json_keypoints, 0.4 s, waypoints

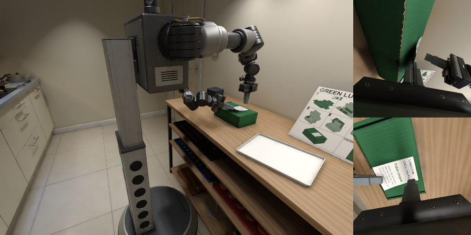R 633 -45 132, 0 0 -100, 100 1 0, 0. L 537 -24 102, 89 -33 -32, 34 0 94, 0. Base. Camera -210 -781 499, 39 82 -42, 90 -43 -1
{"right": {"points": [633.1, -44.8, 252.4, 622.7, -45.2, 132.4, 642.7, -45.0, 132.4]}, "left": {"points": [430.8, 15.7, 140.8, 540.7, -24.1, 111.9, 533.8, -24.1, 92.8]}, "base": [0.0, 0.0, 0.000]}

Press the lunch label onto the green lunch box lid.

{"right": {"points": [633.5, -25.2, 237.0, 623.9, -25.5, 117.0, 643.9, -25.4, 117.0]}, "left": {"points": [430.3, 16.0, 138.0, 540.2, -23.9, 109.0, 533.2, -23.9, 89.8]}, "base": [0.1, 0.0, 0.000]}
